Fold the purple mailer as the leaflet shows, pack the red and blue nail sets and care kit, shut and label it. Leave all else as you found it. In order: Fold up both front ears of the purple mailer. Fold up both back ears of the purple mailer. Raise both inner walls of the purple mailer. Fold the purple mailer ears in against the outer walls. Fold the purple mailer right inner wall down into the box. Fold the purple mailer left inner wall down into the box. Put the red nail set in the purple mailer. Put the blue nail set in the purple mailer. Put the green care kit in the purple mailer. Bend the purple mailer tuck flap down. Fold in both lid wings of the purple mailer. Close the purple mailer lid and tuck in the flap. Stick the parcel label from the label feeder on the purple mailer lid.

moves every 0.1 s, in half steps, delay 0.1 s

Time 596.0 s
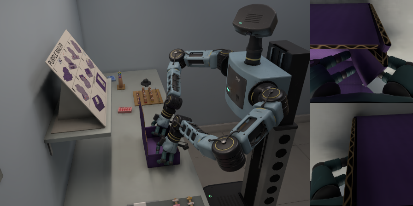C530 R491714538452587489513495401006t519487608i519510604m481509608r481490608e529634612 L498711484453588494514500401038t518526611i519472612m481481609r481527612e556647420

L503506492498500506500m500505500
L503506492t500499500i500501500m500501500r500499500
Rm500482478 L503508492t500494497i500510496m500508495r500490496
L503508492t500488494i500518491m500514489r500482491
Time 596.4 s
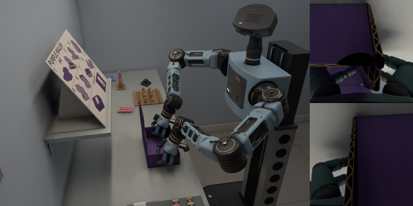C530 R491714538452587489513495401006t519487607i519510604m481509608r481490608e529634612 L498711483450587493513500401037t518526611i519472612m481483610r481527612e557648419

L502508494t500487492i500522487m500518485r500480487
L502506494t500492495i500517489m500515488r500486491
Rt500500501 Lt500492494i500515488m500518489r500488491
Rr500518483 Li500512490r500489493
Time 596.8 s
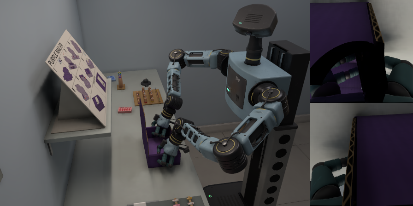C530 R492714537451587489513495401006t519487607i519510604m481509607r481491607e529634611 L498713482450586493514500401016t518516607i519483608m481489606r481515605e558648419

L502500497i500510492m500516490
Rt500500499 Lt500494495i500508494
Li500507495
Lm500515488
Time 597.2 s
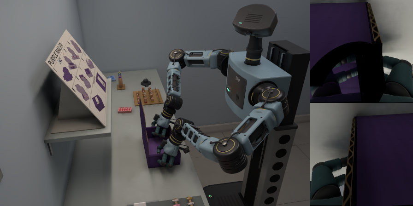C530 R492714537451587489513495401006t519487607i519510604m481509607r481491607e529634611 L498713482450586493513499401011t518514606i519487606m481491607r481515605e558648419

L501502498507500500500t500496497i500504498m500513491r500493496
L502508501516500501500t500498498i500501499m500511493r500495498
L502514501516498501500t500499498i500499500m500509494r500497499
L503520499509498501500t500499499i500498501
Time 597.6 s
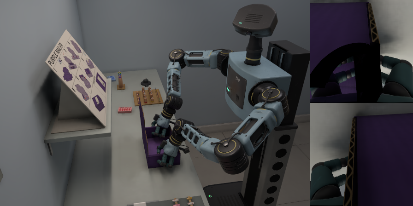C530 R492714537452587489513495401007t519487607i519510604m481509607r481491608e529634611 L498713483450587497513504401012t518515606i519486606m481491607r481515606e558648418

L504524498502500501500t500499499i500498501m500508494r500498499
Rt500500501m500482478 L504526498497500501500t500499499i500500498m500507496
L502530497494500501500i500500499m500506497r500499500
L502532497494498501500t500499500
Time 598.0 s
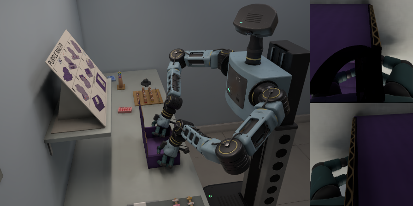C530 R492714537452587490513495401007t519486607i519510604m481509607r481491608e529634611 L498714483451587497513504401015t518516607i519485606m481491607r481516606e559649418

Rt500504494i500497496m500484488r500517487 L502532497
L502528497498500506500t500498500i500502500m500505499r500497500
L499524497t500497500r500496500
Rt500502497m500483486r500517486
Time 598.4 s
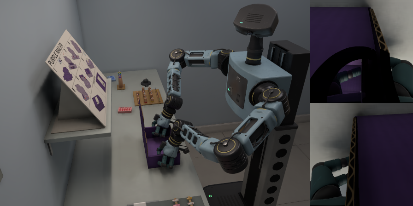C530 R492714538452587490513495401006t519487606i519510603m481510608r481491608e529634611 L499715483454589495514502401014t518516607i519486606m481495606r481516606e558649419

Rm500483485 L499522497m500504498r500496499
hold
Rr500517485
hold
Lt500496498i500502499m500506496r500494498
L499518497t500493495i500507495m500511491r500489493
Rt500502498m500483484 L499514497t500491494i500510493m500513489r500486491
L499510497503500509500t500491494
